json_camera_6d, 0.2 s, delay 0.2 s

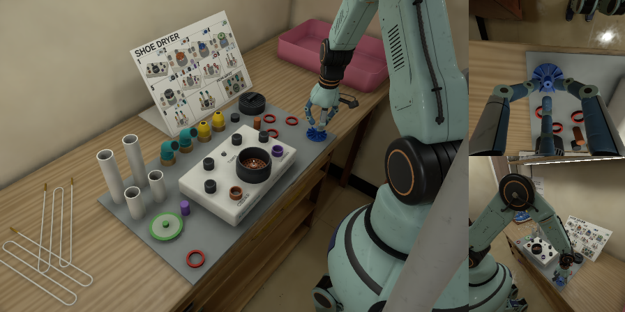R 276 -106 1109, -1 72 70, -92 26 -28, 27, tips 0 -22 147, 19 11 146, -19 11 147. Base. Camera 756, 1 -71 -70
{"arm": {"position": [0.276, -0.106, 1.109], "rotation": [0.384, 0.646, -0.659, -0.923, 0.261, -0.282], "gripper": 0.027, "thumb": [0.000, -0.022, 0.147], "index": [0.019, 0.011, 0.146], "middle": [-0.019, 0.011, 0.147]}, "base": [0.000, 0.000, 0.000]}

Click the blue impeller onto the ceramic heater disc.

{"arm": {"position": [0.275, -0.090, 1.121], "rotation": [0.384, 0.647, -0.659, -0.923, 0.261, -0.281], "gripper": 0.027, "thumb": [0.000, -0.022, 0.147], "index": [0.018, 0.010, 0.147], "middle": [-0.018, 0.011, 0.147]}, "base": [0.000, 0.000, 0.000]}
